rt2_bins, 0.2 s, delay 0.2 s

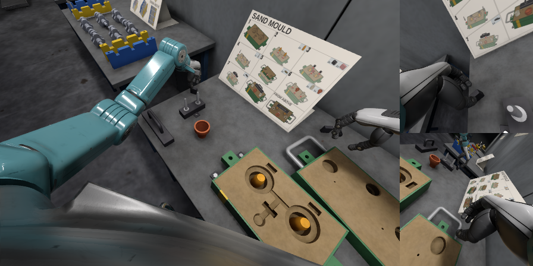R 459 -293 152, 0 -1 -100, 71 71 0, 28, tips 15 26 124, 24 69 125, 6 69 125. L 664 221 56, 0 0 -100, -99 12 0, 28, tips 15 -25 124, 23 -68 126, 6 -68 126. Base. Camera 126 21 527, 52 17 -84, 30 -95 0

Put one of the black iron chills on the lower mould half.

0 128 128 128 128 128 128 181 128 128 128 128 128 128 128 128 128 128 128 122 128 128 128 181 128 128 128 128 128 128 128 128 128 128 128 128
